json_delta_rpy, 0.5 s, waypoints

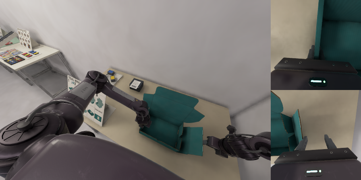R 404 -314 136, 21 0 -98, -1 -100 0, 60. L 405 95 22, 26 1 -96, -1 -100 -1, 9. Base. Head 26 49. Camera 124 32 748, 59 29 -75, 43 -90 0

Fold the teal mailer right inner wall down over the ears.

{"right": {"position": {"x": 0.4, "y": 63.2, "z": 17.1}, "rotation": {"roll": 0.2, "pitch": 0.1, "yaw": -0.1}, "grip": 0.91}, "left": {"position": {"x": 2.0, "y": 0.9, "z": -2.1}, "rotation": {"roll": 1.1, "pitch": -1.9, "yaw": 0.2}, "grip": 0.04}, "base": {"forward": 0.1, "left": -0.3, "turn_left": 0.0}}
